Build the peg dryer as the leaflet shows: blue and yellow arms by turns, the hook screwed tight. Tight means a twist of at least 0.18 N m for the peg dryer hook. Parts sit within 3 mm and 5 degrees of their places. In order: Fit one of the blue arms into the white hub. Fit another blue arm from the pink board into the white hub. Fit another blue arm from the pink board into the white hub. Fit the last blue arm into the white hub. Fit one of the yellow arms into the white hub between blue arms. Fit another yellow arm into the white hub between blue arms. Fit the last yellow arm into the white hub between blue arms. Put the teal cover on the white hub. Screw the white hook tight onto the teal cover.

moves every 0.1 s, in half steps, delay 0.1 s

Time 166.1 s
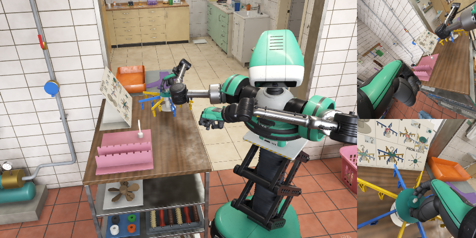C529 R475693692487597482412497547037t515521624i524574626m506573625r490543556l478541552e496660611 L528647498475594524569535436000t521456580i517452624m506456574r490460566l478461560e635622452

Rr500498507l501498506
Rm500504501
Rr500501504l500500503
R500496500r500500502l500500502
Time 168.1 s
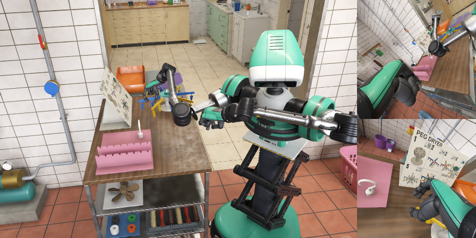C529 R452682631495599485404499529031t515525625i524571626m506571626r490540567l479539560e502669563 L528647498475594524569535436000t521456580i517452624m506456574r490460566l478461560e635622452

R455506379505488497500t500501500i500499500m500499500e545512426
R457510385509490496500t500505499i500497499m500497499r500500499l500500499
R463510396512494496500t500501500i500498500m500498500
R468512414515496497500t500502500
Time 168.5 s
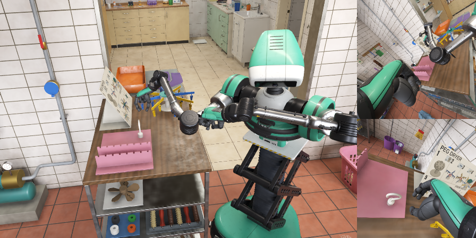C529 R443684608498600491403500523024t515529624i524567625m506568625r490540566l479539559e511673549 L528647498475594524569535436000t521456580i517452624m506456574r490460566l478461560e635622452

R476510436515498497500t500505499i500497500m500497500r500500498l500500499
R484510457513498498500t499500500i500499500m501500500r500500501l501500500e522524486
R493506476t500504499i500498499m500498499r500500499e512522496
R497502492503500500500t500497501i500500501m500500501r500500501l500500501e506512501
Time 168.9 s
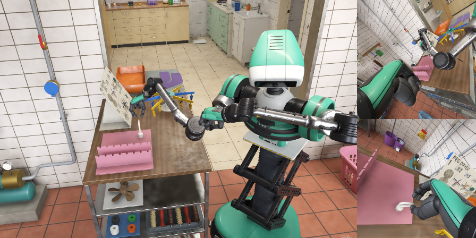C529 R440686599500600500402500521020t515531624i524565625m507566625r490540566l479539559e517677545 L528647498475594524569535436000t521456580i517452624m506456574r490460566l478461560e635622452

Ri500500501
Rm500500501
Ri500500499
R500504500i500500499
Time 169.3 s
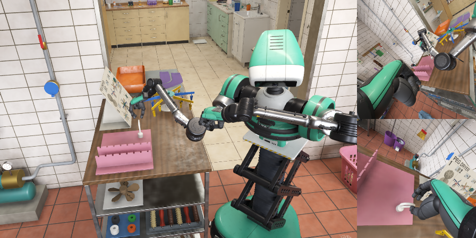C529 R440686599500600500402500522022t515528625i524565626m506566626r490540566l478539560e517678546 L528647498475594524569535436000t521456580i517452624m506456574r490460566l478461560e635622452

R499524506e503520508
R500546510500502500500e508546519
R500558510e514552520
R501552504e517546517
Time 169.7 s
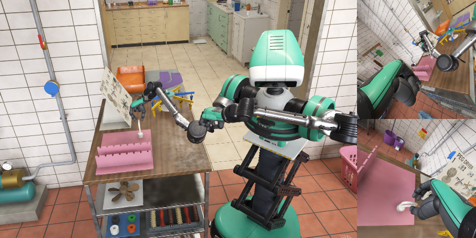C529 R439694600500600500403500522022t515528625i524566625m506566626r490540566l478539560e518685548 L528647498475594524569535436000t521456580i517452624m506456574r490460566l478461560e635622452

R500532500e511528512
hold
R500500500
Rt500504500i500498501m500496500
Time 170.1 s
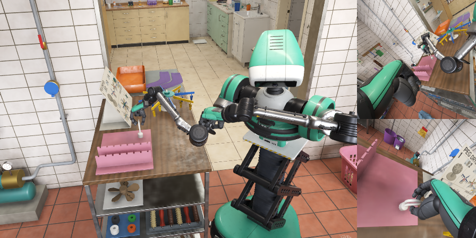C529 R439698600500600500403500522022t515528625i524566625m506566626r490540566l478539560e520688550 L528647498475594524569535436000t521456580i517452624m506456574r490460566l478461560e635622452

Rt500506500i500496501m500494500
Ri500495500m500494500
Rt500506499i500493499m500494499
Rt500505499i500493499m500494499
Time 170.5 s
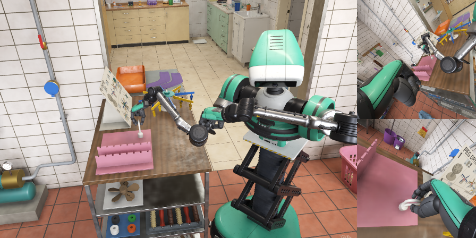C529 R439698600500600500403500523011t515534625i524560625m506559626r490540566l478539560e520688550 L528647498475594524569535436000t521456580i517452624m506456574r490460566l478461560e635622452

Rt500505500m500494500
Ri500496500m500495500
Rt500503500i500496500m500495500
Rt500504500i500496500
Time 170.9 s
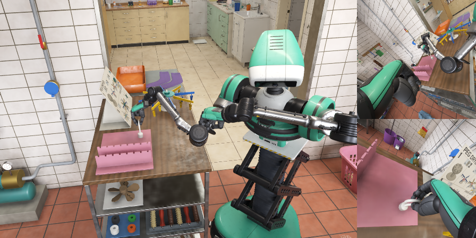C529 R439698600500600500403500522000t515539624i524554625m506552625r490540566l478539560e520688549 L528647498475594524569535436000t521456580i517452624m506456574r490460566l478461560e635622452

Rt500501500i500499500m500499500
Rt500506498i499498499m500497498r500500499l501500499
Rt501510496i499496498m499495497r500500497l501500497
Rt501512496i499495498m499494497
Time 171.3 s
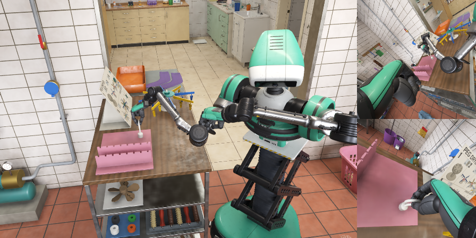C529 R439698600500600500403500522000t515542624i523552625m506550625r490540565l479539559e520688549 L528647498475594524569535436000t521456580i517452624m506456574r490460566l478461560e635622452

Rr500500497
Rr500500497l501500497
hold
Rr500500497
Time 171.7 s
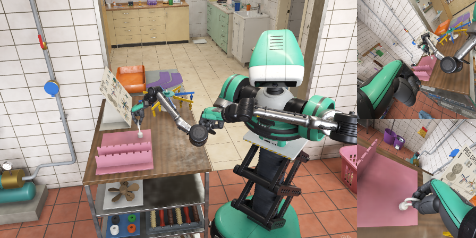C529 R439698600500600500403500522000t516544624i524552625m506550625r490540561l479539555e520688549 L528647498475594524569535436000t521456580i517452624m506456574r490460566l478461560e635622452

Rr500500497l500500498
R501496502l500500498
R500492500r500501497
R500478500l500501498
R500462500
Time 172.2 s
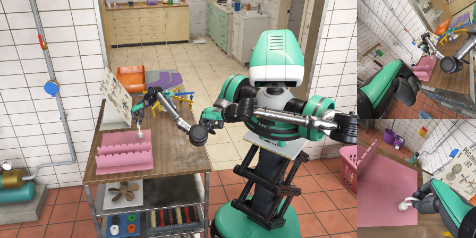C529 R439697600500600500403500522000t516544624i524552625m506550625r490540558l479539553e519688550 L528647498475594524569535436000t521456580i517452624m506456574r490460566l478461560e635622452

R501440502r499501499
R500420500l500501499
R502402499r499502499
R502392499
